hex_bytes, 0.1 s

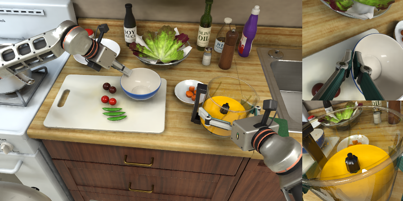R 213 560 519, -31 31 90, 95 8 30, 136. L -99 585 727, 53 77 36, 71 -17 -69, 5. Camera 669, -1 71 70, 100 1 0

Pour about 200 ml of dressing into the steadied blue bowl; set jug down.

8008008008008008002AE7DB83E7FE800800800FFF
